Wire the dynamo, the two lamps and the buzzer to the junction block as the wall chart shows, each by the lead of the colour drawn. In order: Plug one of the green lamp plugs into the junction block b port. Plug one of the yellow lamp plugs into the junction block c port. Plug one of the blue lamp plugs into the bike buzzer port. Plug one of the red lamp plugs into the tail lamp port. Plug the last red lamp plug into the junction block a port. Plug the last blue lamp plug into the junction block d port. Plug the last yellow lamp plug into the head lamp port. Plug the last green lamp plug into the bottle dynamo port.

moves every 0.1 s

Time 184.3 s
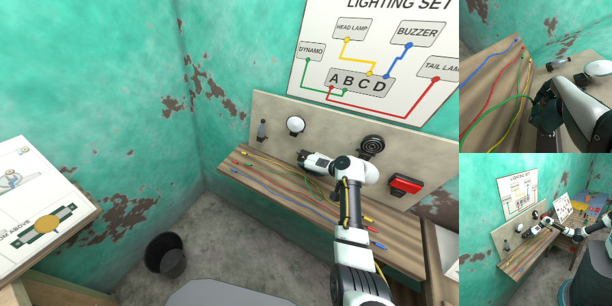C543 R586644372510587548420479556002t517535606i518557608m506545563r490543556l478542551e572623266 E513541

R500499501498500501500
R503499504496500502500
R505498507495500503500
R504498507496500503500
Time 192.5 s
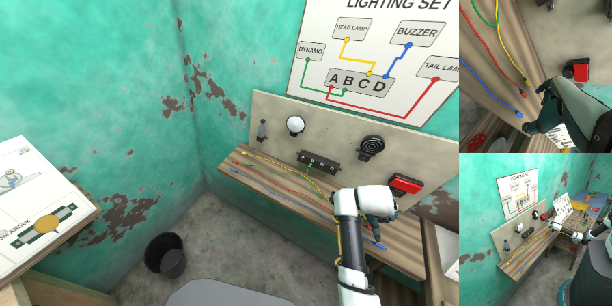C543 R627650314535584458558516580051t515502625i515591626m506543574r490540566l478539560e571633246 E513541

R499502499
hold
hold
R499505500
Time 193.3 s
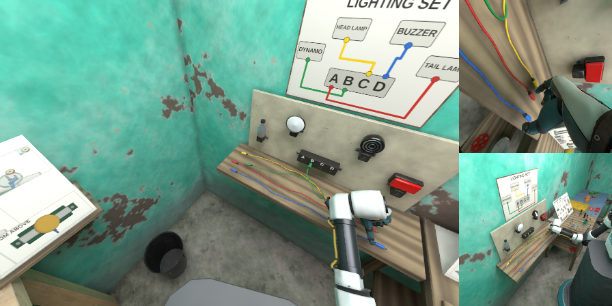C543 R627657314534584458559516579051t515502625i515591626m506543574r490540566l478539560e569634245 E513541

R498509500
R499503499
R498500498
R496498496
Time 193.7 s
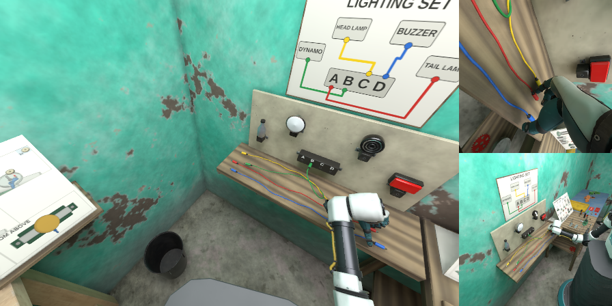C543 R627659314534584458559516579051t515502625i515591626m506543574r490540566l478539560e568634244 E513541

R494498493
R493498491
R493498490
R493498491
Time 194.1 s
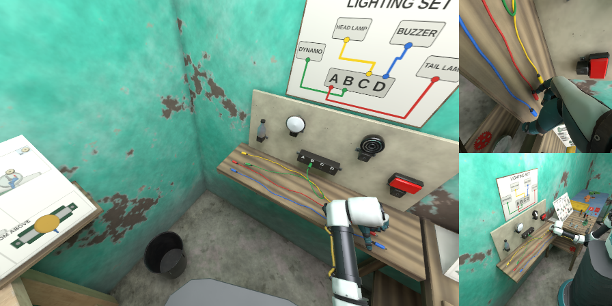C543 R624659310534584458559516579051t515502625i515591626m506543574r490540566l478539560e567636241 E513541

R494499493
hold
hold
R499498499
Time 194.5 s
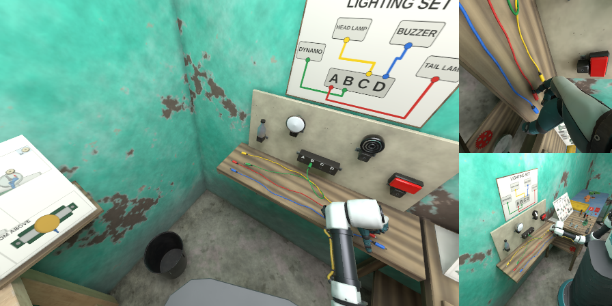C543 R623659309534584458559516579051t515502625i515591626m506543574r490540566l478539560e566636239 E513541

hold
hold
hold
hold
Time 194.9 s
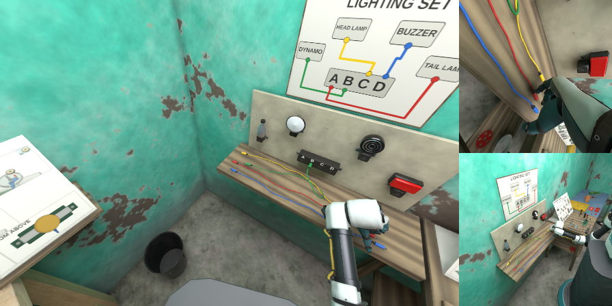C543 R623659309534584458559516579051t515502625i515591626m506543574r490540566l478539560e566636239 E513541

R501493502501500499500t500502499i500498498
R502489504502500498500t501507495i501491488
R503488507503500497500t501511487i501489484
R505491510503500497500t500511484i501490485
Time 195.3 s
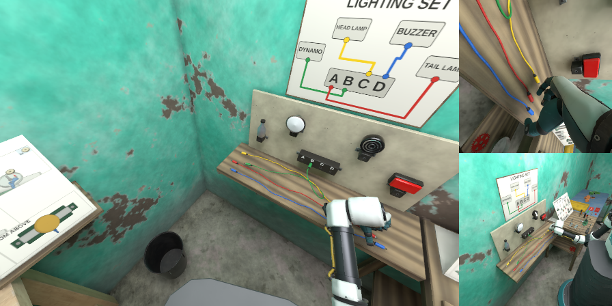C543 R624656310536584460559513580037t516510619i516581615m506543574r490540566l478539560e566636240 E513541

R506493512503500498500t500509488i501490493
R506495511503500498500t501511494i502490498
R506496511503500498500t501509498i501489500
R506497512503500498500t501510499i500495500
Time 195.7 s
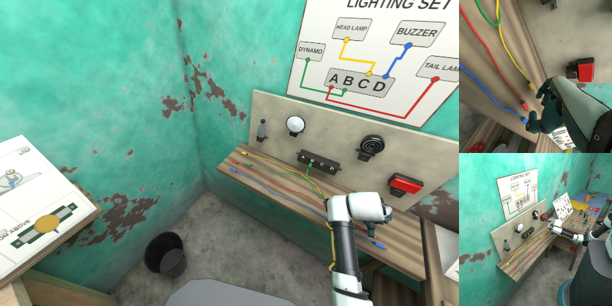C543 R628655316539585464560507580016t517524607i517567608m506543574r490540566l478539560e568635244 E513541

R506498512503500498500t500503499i500498499
R506498512503500497500t500503498i501493496m500500498r500501499l501501498
R506498511503500497500t500499500i500498500m500501500r500500501l501500500
R506499511503500498500t501502500r500500501
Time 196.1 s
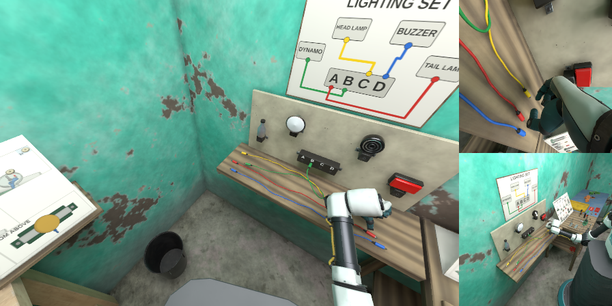C543 R631655321541585467560502580011t517527606i518563607m506544574r490540566l479539559e568634247 E513541

R506498511504500498500t501504499i501496500m499500500r500500499l500499500
R506498511504500498500t501512496i502489495m500500497r500500497l500500498
R506499511503500497500t500500501i500502500m500500501r500500501l500501500
R505499510503500497500i499506502m500500501r500500502l500500501
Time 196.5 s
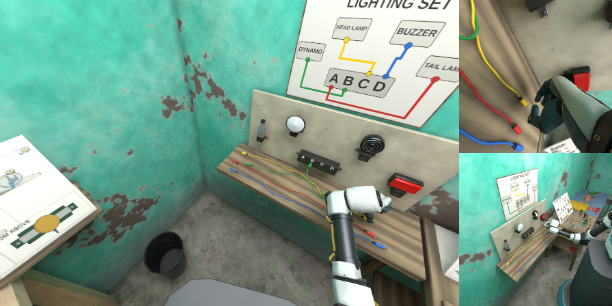C543 R634655327544585471560496580004t518533605i519560606m506544573r490540565l479539559e569632249 E513541

R502499506m500500502
hold
hold
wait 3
R499498498
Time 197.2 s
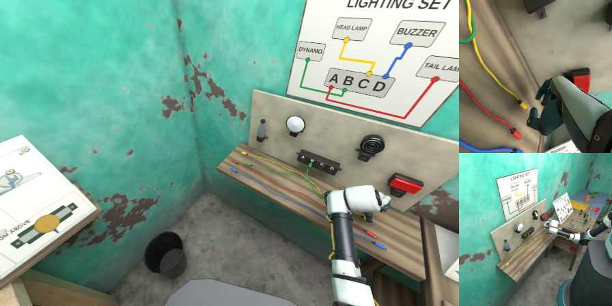C543 R635655328545585472560495580010t518529607i518564608m506544574r490540566l479539560e569632250 E513541

hold
hold
hold
R499506500
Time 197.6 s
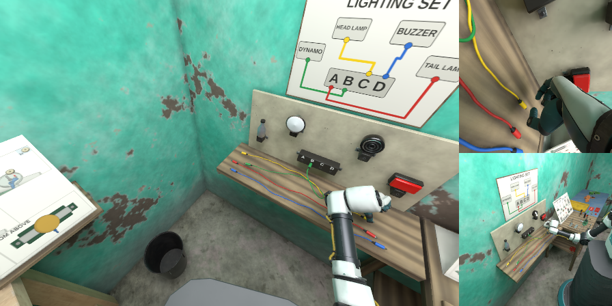C543 R635655327545585472560495580010t518529607i518564608m506544574r490540566l479539560e569632250 E513541

R499515500
R499520499
R500519499
R500516499
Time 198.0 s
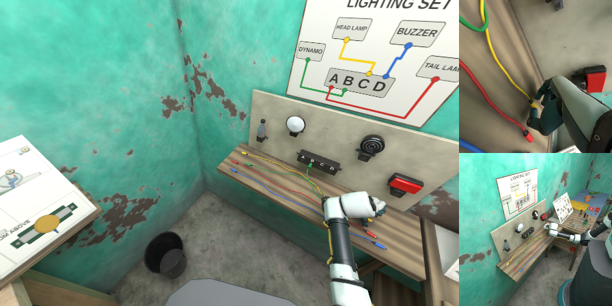C543 R635664327545585472560495580010t518529607i518564608m506544574r490540566l479539560e569633249 E513541

R499511499
hold
R499503499
hold
R499502499
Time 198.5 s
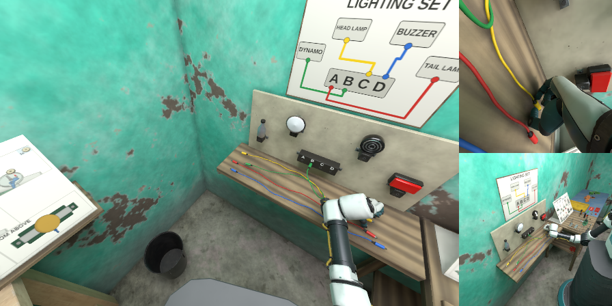C543 R635665328545585472560495580009t516530606i518564608m506544574r490540566l479539560e569633249 E513541

Rt501504501i500495500
hold
hold
Rt501502500i500495500
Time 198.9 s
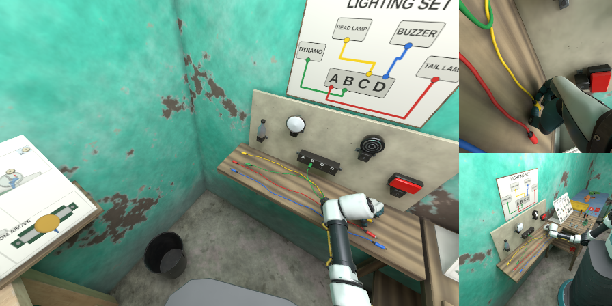C543 R635665328545585472560495580004t516533606i518560607m506544574r490540566l479539560e569633249 E513541

Rt501502500
Rt501502500i500495500
Rt501498500i500499500
Rt501501499i500498499m500500499r500500499l500500499
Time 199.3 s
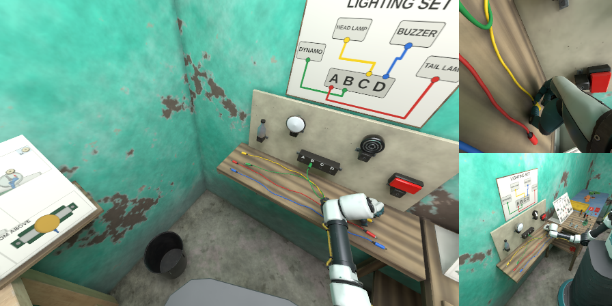C543 R635665328545585472560494580002t516534606i518558608m506544574r490540566l479539560e569633249 E513541

Rt502503498i501496498m500500497r500500497l501500497
Rt502504498
Rt501504499i501495499m500500497r500500497l501501497
Rt501504499m500500497r500500497l501501497
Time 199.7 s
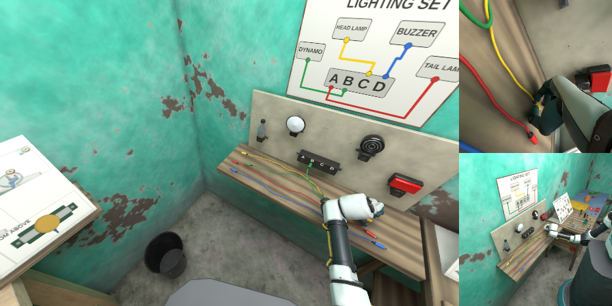C543 R635665328545585472560494580001t517535605i519558607m506544571r490540563l479539557e568633249 E513541

Rm500500497r500500497
Rt501505498i501494498m500500497r500500497l500500498
hold
R498501498t501506498i501493497m500500497r500501497l500500498
R498492498502498499500t501509496i501491496m500500497l500501498
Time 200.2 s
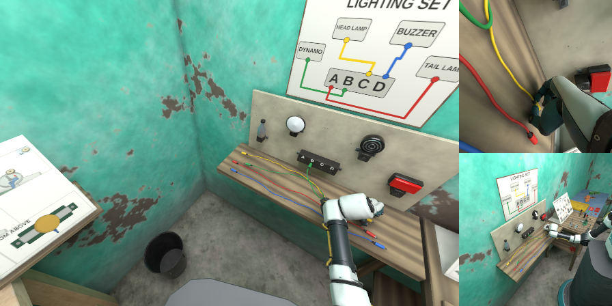C543 R635665328545585472560494580001t517535606i519558607m506544567r490540559l479540553e568633249 E513541

R496482498505495498500m500500497
R494472498511489494500t501509496m500501498r500501499l500501499
R490468497516484491500t501506498i501494497m500501498l500501499
R485467497517481489500t501505498i501495498r499501499
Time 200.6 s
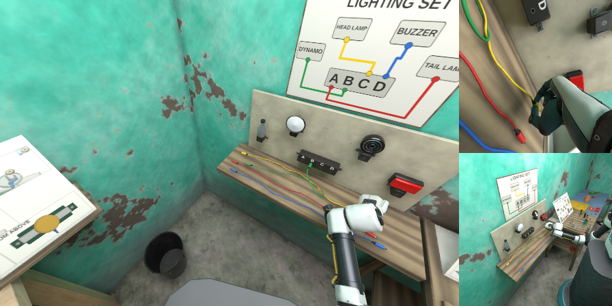C543 R632654328556583496543475587002t517535606i518557608m506545563r490541557l478541551e568636238 E513541

R481466500517479488500t501506497i501494497r499501499
R476469503515478487500t501507496i502493496
R470472505513477486500t501508496i502492496r500501499
R464476507510476486500t501509496i502491495
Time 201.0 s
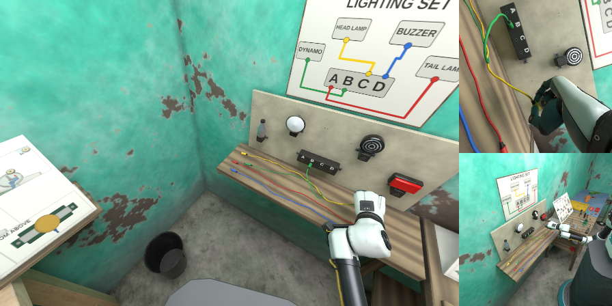C543 R622642331566568532507452587001t517535606i520557608m507545563r490542556l478541551e567638222 E513541

R460481510506475486500t501510495i501490494
R460488512502476488500
R463493513499477491500t502511495r500501500
R464497516495477493500
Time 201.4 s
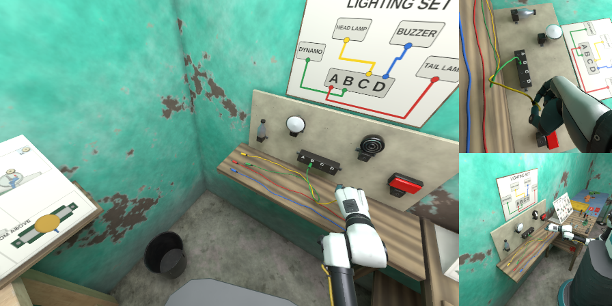C543 R608637336562558553474451583001t517535606i518557608m507545563r490543556l478541551e560639218 E513541

R463501521491476495500
R464504526488475497500
R469507531485474500500
R477509534483474502500
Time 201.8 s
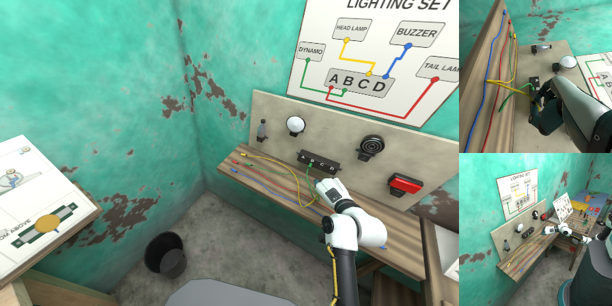C543 R592640348542566562441468574002t517534607i518557608m507545563r490543556l478541551e561639228 E513541

R489509537482475505500
R499507536482478507500
R507502531483481508500
R509499525486485508500
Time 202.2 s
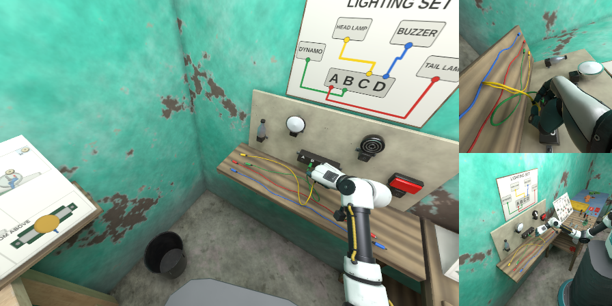C543 R591644361518583553423479561001t517534607i518557608m507545563r490543556l478541551e574631250 E513541

R510497519490490506500
R507497513495494504500
R504497506t501510495i502491495
Rt500507496i501493496
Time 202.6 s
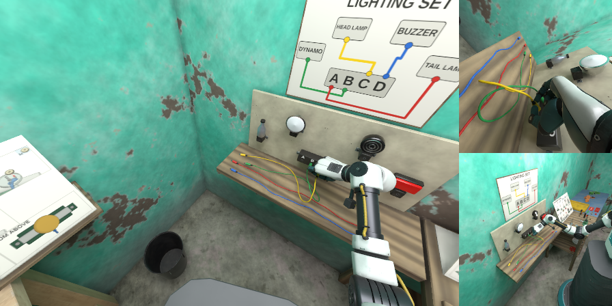C543 R594644366510587548420479556001t517534607i519557608m507545563r490543556l478541551e580623260 E513541

Rt500505497i501495497
hold
R499499501
R500499504
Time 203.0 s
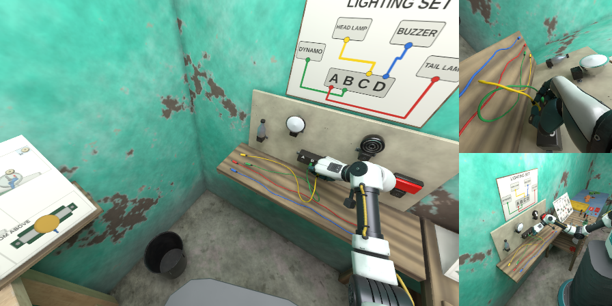C543 R594644366510587548420479556002t517534606i519557608m507545563r490543556l478541551e580623261 E513541

R502498506
R503498506
R503498506
R503498505
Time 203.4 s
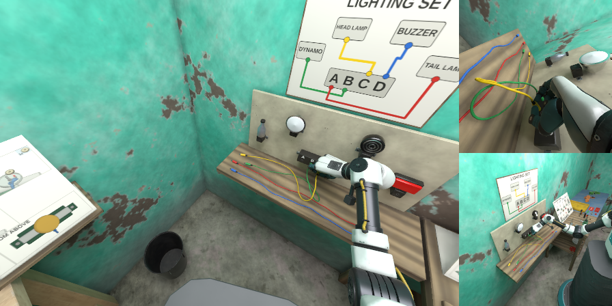C543 R596644369510587548420479556002t517534606i519557608m507545563r490543556l478541551e580621264 E513541

R502498503
R502498503
R501498502
R501498502
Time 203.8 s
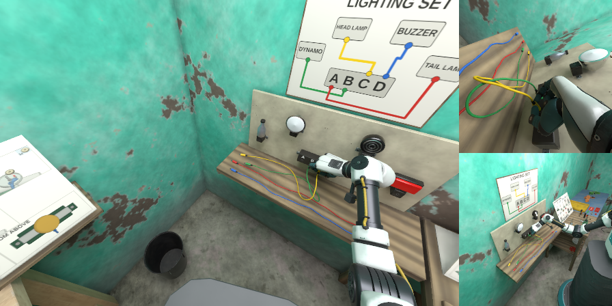C543 R597644371510587548420479556002t517534606i519557608m507545563r490543556l478541551e580620265 E513541

R501498502
R501498502
R500498502t500507497i501494497
R500498502t500508497
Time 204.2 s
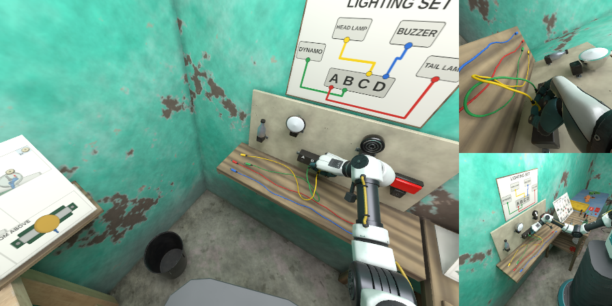C543 R597644372510587548420479556002t517534606i519557608m507545563r490543556l478541551e581619266 E513541

Rt500509496i501492496
Rt500510495i501491495
Rt500511495
Ri502490494
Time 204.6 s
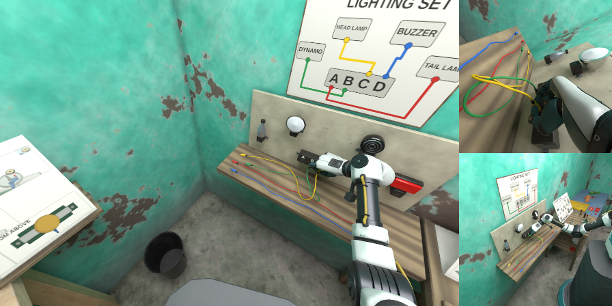C543 R598644372510587548420479556002t517534606i518557608m507545563r490543556l478541551e581619267 E513541

hold
Rt501515491i503486491m500500501
Rt502522487i504481487
R501497501t502522486i504481486
R502497502i504480486
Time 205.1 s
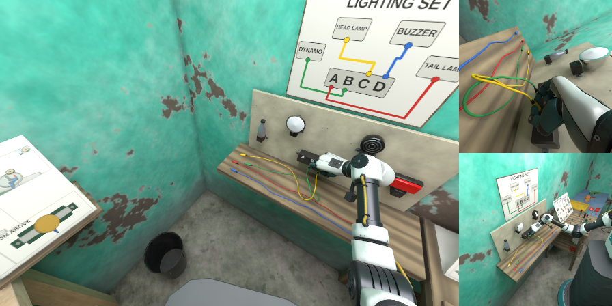C543 R598644372510587548420479556001t518535607i519557608m506545563r490543556l478541551e581619267 E513541

R502497503m500500499
R503498504
R505497505
R506497506
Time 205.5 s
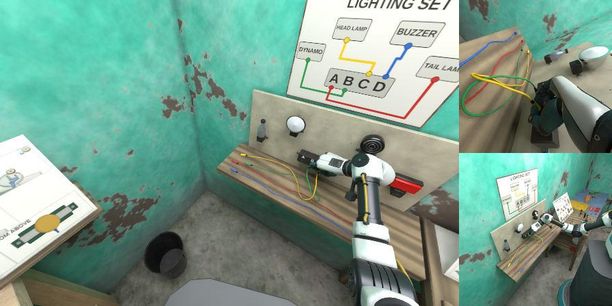C543 R599644373510587548420479556001t518535607i519557608m507545563r490543556l478541551e581618268 E513541

R507496507
R508496508
R507497507
R506497505500501499500
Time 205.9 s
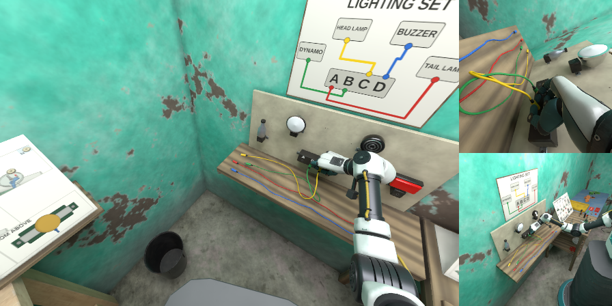C543 R600644374509587548420478556001t520535606i519557608m507545563r490543556l478541551e582616270 E513541

hold
hold
R504498503
R503498502
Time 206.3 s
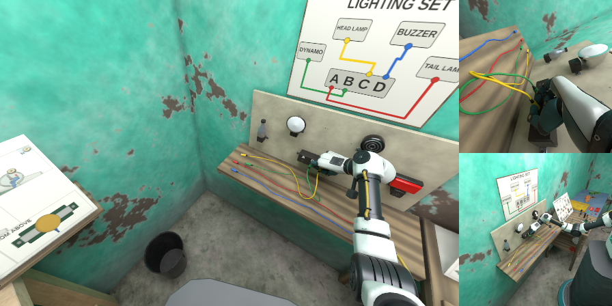C543 R600644374510588547420479556001t520535606i519557608m507545563r490543556l478541551e582616270 E513541

R502498500
R500498499
R499499498
R498499496
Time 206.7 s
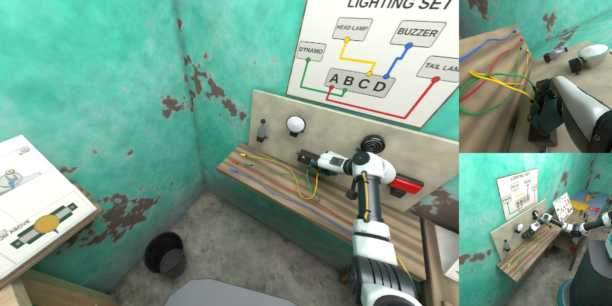C543 R599644373510587548420479556001t520535607i519557608m507545563r490543556l478541551e581617268 E513541

hold
R498498497t502521486
hold
hold
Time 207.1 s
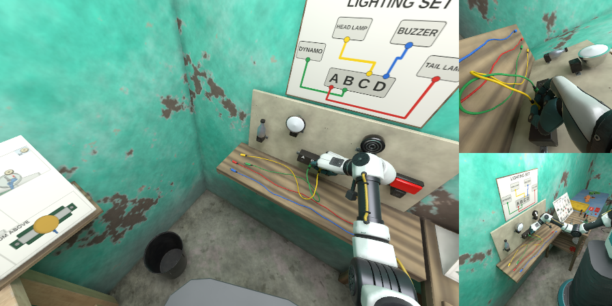C543 R599644373511587548420479556001t519535607i519557609m507545563r490543556l478541551e581618267 E513541

R498498498t501512494i502489493
R499498498t499500500i500499500
R499498499t500498500i500502500
R500499500t500495501i500504500
R500499501t500492500i499508499m500499503r500499502l500499501
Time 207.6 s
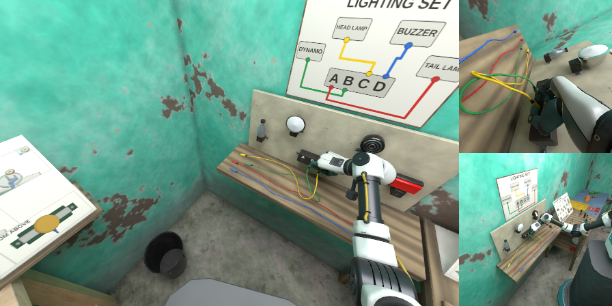C543 R599644373511587548420479556004t518533607i518559609m507545563r490543556l478541551e581618268 E513541

Rt500495500i499507499m500499507r500500504l501497503
Rt499499499i499503499m500498507r500499504l501498505
R498497498m500500506l500499503
R497495496m500500505r500497504l500500502
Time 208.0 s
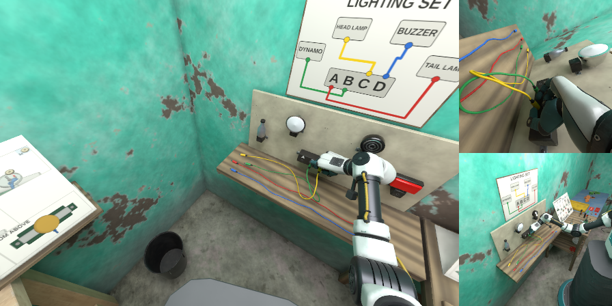C543 R599644373511587548420479556010t518529607i517565608m507543570r490542560l479539555e581618268 E513541

R497492494r500498505l500500502
R496487492
R496483491l501500502
R495482490r500500501
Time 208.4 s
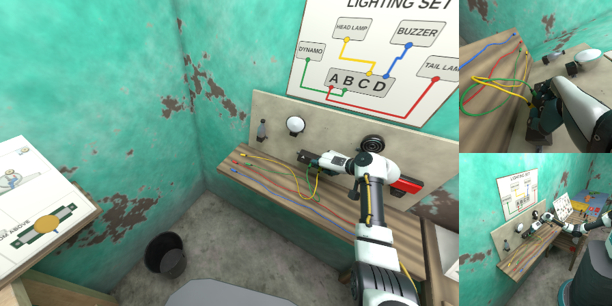C543 R598640370511587548420479556010t517529606i517565608m507543574r490540565l478539557e582619266 E513541

R495482490l500500502
R496488493
R498495497l500500501
hold
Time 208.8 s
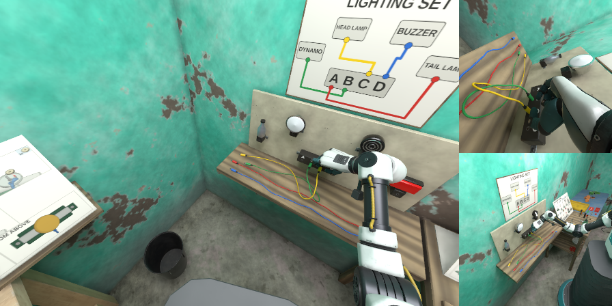C543 R597635368511587548420479556010t517530606i517565608m507543574r490540566l478539559e582620264 E513541

hold
R501498494504503497500t499494500i499505499
R502498486509508494500t498484505i498517505
R503498477513513492500t498482512i497524516
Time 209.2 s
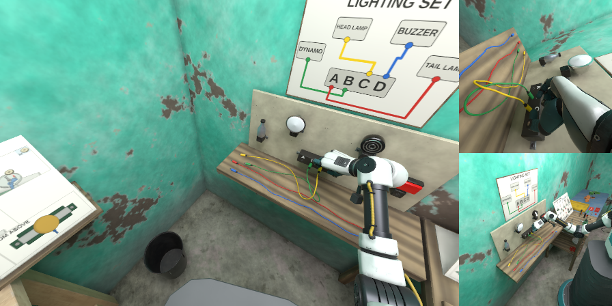C543 R598635365517584552422479559020t516523608i516572609m507543574r490540566l478539559e582623258 E513541

R505498472516516491500t499480516i499519516m500500501
R506498469518518492500t500486512
R507498467519520494500i500502502
R508498464518522497500t500498501
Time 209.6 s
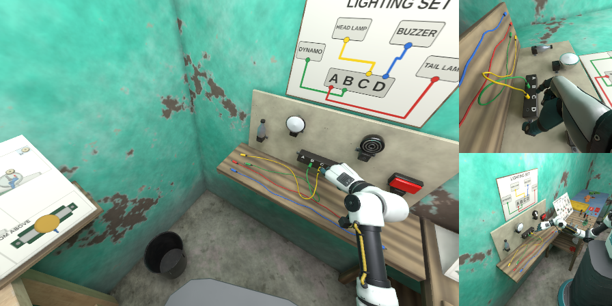C543 R602634354540567563437470572050t516502624i515591625m507543574r490540566l479539559e576634236 E513541

R510498462516524499500
R511497461513524502500
R510497462510522505500
R511498462506523509500
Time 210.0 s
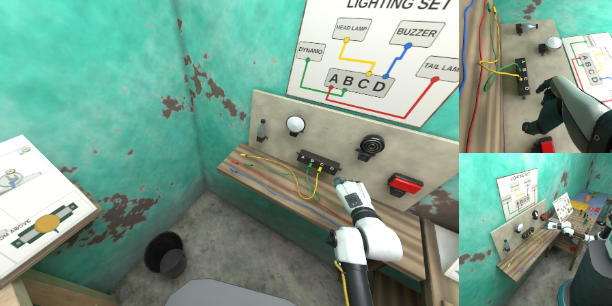C543 R608633337558557558464454581050t515502624i514592625m507543575r490540566l479539559e567638218 E513541

R512499462502524512500
R513499464497524514500
R513500466493523516500
R513503470489521516500
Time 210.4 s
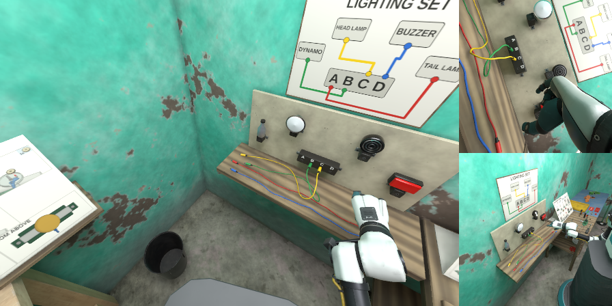C543 R613633321561570537501453588051t515502624i514592625m507543575r490540566l479539559e565637210 E513541

R512506473485520516500
R511508476483520515500
R509510479481519514500
R508514483480517514500
